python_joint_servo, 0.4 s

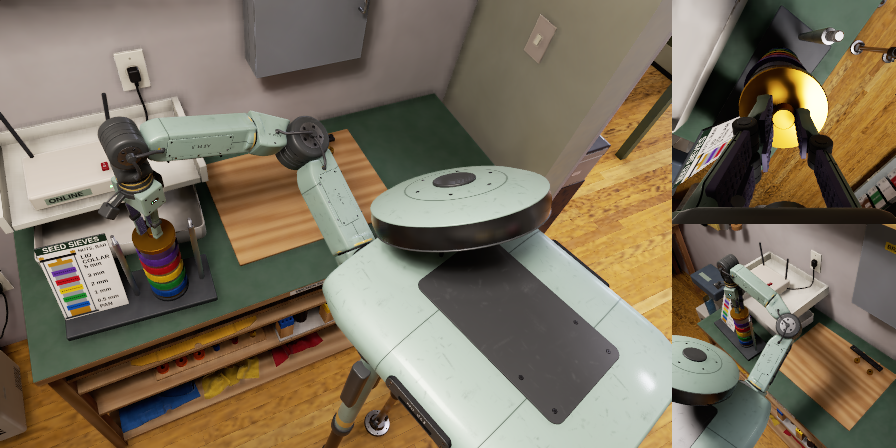R joints 13 117 -73 86 -62 107 -24, 617 297 1084, -1 0 -100, -96 -27 1, 20. Torso joints 618. Base. Camera -50 462 1975, 40 -44 -80, -64 -76 11
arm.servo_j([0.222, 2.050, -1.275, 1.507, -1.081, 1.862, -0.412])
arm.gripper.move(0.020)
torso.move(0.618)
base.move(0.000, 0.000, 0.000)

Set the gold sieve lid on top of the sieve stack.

arm.servo_j([0.225, 2.046, -1.281, 1.504, -1.093, 1.857, -0.426])
arm.gripper.move(0.014)
